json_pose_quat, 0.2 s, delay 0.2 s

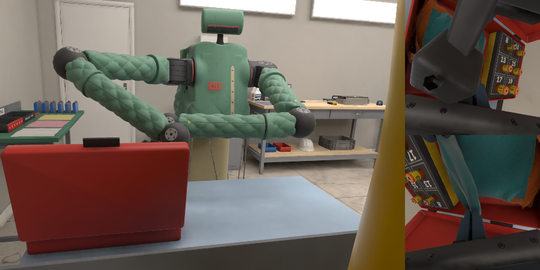R 787 -426 113, 19 -48 -85, 1 87 -49, 2. L 664 -423 128, 38 -47 -80, -1 -86 50, 3. Base. Camera 1623 -449 504, -95 23 -22, 22 97 4
{"right": {"position": [0.787, -0.426, 0.113], "rotation": [0.096, -0.018, 0.962, -0.254], "gripper": 0.002}, "left": {"position": [0.664, -0.423, 0.128], "rotation": [0.256, 0.947, 0.046, 0.188], "gripper": 0.003}, "base": [0.000, 0.000, 0.000]}

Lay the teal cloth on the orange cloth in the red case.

{"right": {"position": [0.787, -0.394, 0.088], "rotation": [0.113, -0.023, 0.962, -0.247], "gripper": 0.001}, "left": {"position": [0.664, -0.389, 0.106], "rotation": [0.260, 0.943, 0.051, 0.203], "gripper": 0.001}, "base": [0.000, 0.000, 0.001]}
